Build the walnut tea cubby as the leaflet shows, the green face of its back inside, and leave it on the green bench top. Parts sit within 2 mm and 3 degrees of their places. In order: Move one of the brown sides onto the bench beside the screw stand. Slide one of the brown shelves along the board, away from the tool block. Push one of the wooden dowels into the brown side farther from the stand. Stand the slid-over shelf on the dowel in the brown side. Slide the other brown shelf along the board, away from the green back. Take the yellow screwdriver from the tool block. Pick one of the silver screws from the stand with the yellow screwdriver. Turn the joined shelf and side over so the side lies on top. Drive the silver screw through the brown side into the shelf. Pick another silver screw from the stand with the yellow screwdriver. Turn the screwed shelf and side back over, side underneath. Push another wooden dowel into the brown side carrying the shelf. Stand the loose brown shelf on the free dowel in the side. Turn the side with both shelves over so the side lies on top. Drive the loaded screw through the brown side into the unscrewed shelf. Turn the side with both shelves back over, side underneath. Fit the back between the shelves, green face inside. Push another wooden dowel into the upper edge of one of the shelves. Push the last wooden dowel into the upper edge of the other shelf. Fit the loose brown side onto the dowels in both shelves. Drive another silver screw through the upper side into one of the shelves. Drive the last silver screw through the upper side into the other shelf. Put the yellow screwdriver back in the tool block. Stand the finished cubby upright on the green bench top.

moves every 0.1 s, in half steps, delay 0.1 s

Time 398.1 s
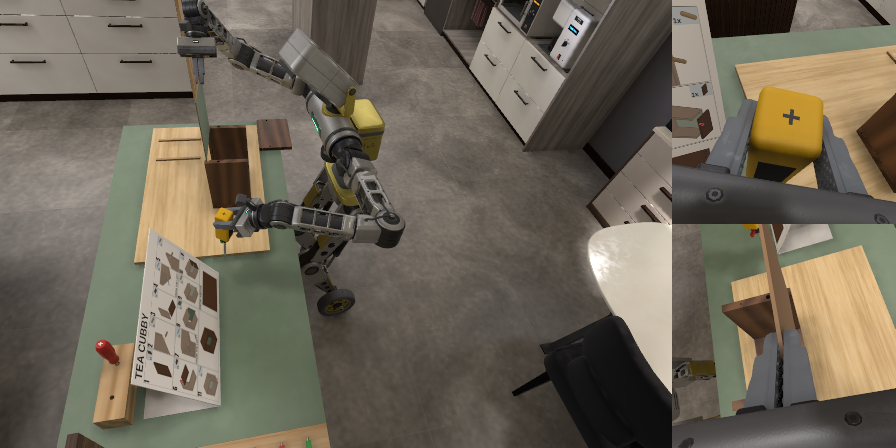C550 R412682533511572431401500485002e431698610 L439728436415547526529500596042e558709421

R501504499503496500500
hold
R504502498503494500500
hold
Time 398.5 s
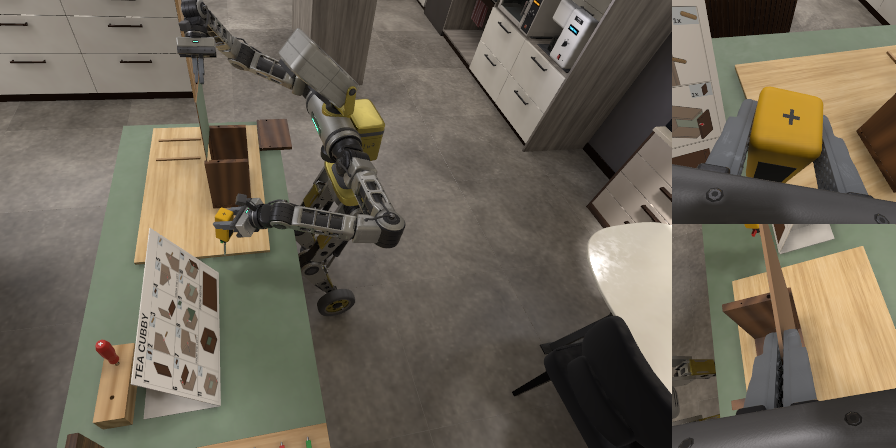C550 R411682533512572431401500484003e431698610 L439728436415547526529500596042e558709421

R503502500503496500500
R503502500503496500500
R501502499503494500500
hold
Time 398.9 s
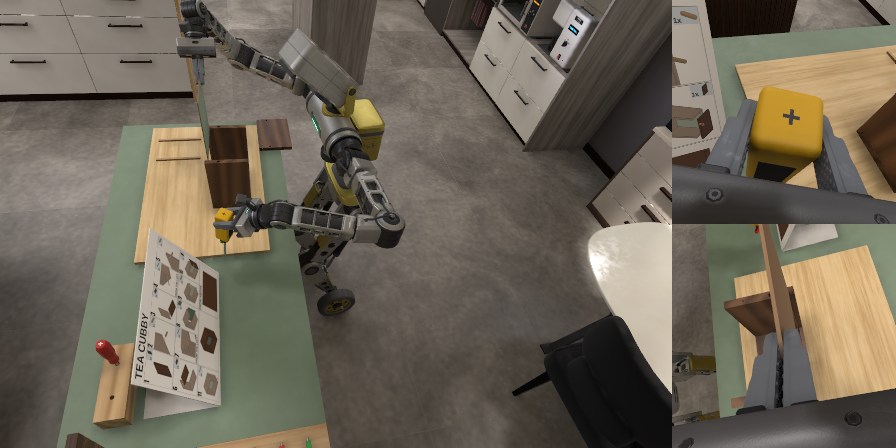C550 R412682533513572432402500481003e431698609 L439728436415547526529500596042e558709421

R504500501500496500500
hold
hold
R501500499501498499500
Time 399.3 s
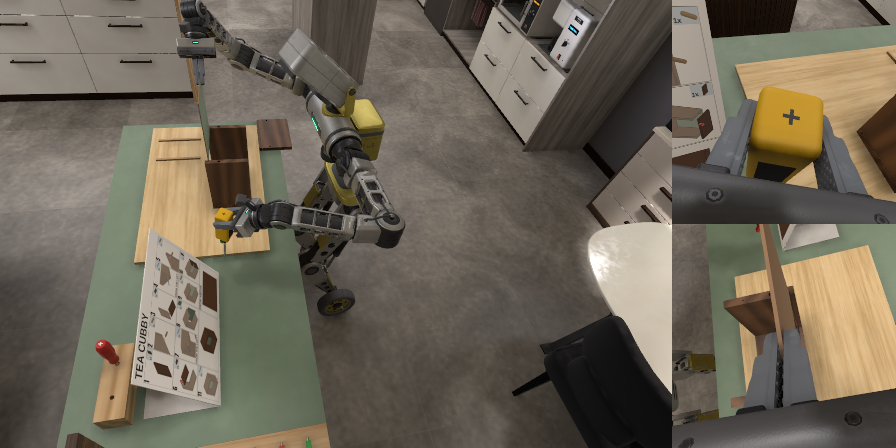C550 R412682533513572432402500480003e431698609 L439728436415547526529500596042e558709421

R500502497501500499500
R501502499
hold
hold
hold
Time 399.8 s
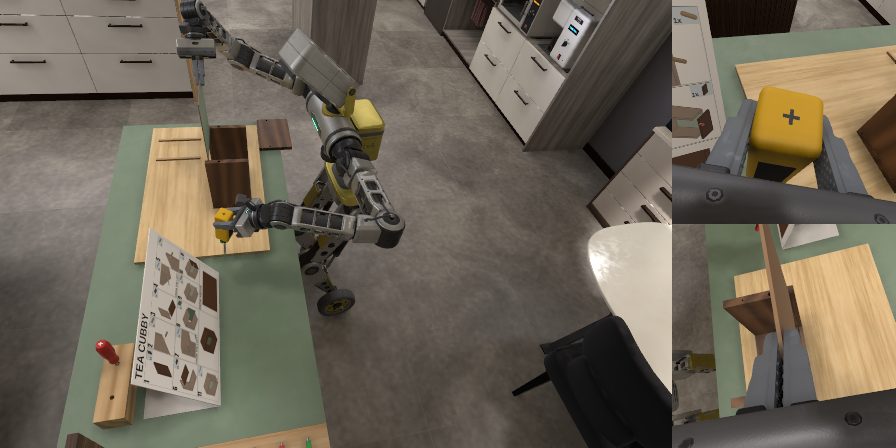C550 R412683533513573433402500481003e431698609 L439728436415547526529500596042e558709421

R501504496501502499500
R502510491503502500500
R501520493503502500500
R500526497500502500500
